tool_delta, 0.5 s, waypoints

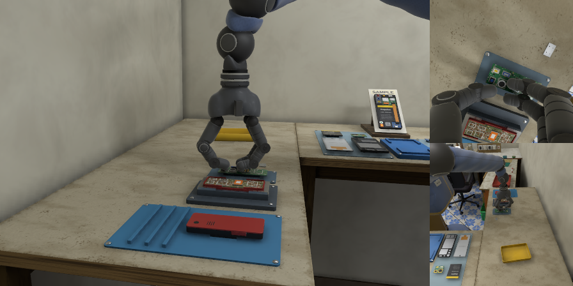R 41 230 746, 0 100 0, 99 0 14, 14, tips 0 -19 159, 15 19 161, -15 14 159. Camera 251, 0 23 97, 100 -1 0

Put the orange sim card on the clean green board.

R438493478499501499499t500501500i500499499m500501500
